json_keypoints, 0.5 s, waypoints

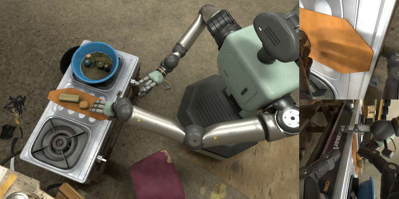R 476 -209 529, 90 38 -20, 19 8 98, 30, tips 0 -25 145, 23 102 130, 0 23 147, -23 102 129. L 676 -197 509, 32 -33 -89, -63 63 -46, 126, tips 0 76 145, 23 -74 147, 0 -74 147, -23 -74 147. Camera 665 235 1703, -17 -32 -93, -91 42 2
{"right": {"points": [367.6, -253.7, 553.7, 471.5, -210.6, 505.1, 480.8, -206.7, 553.7], "thumb": [0.0, -24.6, 144.7], "index": [23.0, 101.8, 130.0], "middle": [0.0, 22.8, 146.6], "ring": [-23.0, 102.2, 129.3]}, "left": {"points": [637.0, -157.9, 615.4, 629.9, -151.8, 475.3, 721.7, -243.2, 542.8], "thumb": [0.0, 75.7, 144.9], "index": [23.0, -74.1, 146.5], "middle": [0.0, -74.1, 146.5], "ring": [-23.0, -74.1, 146.5]}}

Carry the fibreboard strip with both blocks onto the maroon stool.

{"right": {"points": [367.6, -253.6, 553.5, 471.5, -210.5, 504.6, 480.8, -206.5, 553.9], "thumb": [0.0, -24.8, 144.6], "index": [23.0, 103.2, 129.0], "middle": [0.0, 23.4, 146.7]}, "left": {"points": [638.9, -159.5, 593.1, 632.3, -153.6, 452.9, 723.9, -244.8, 520.9]}}
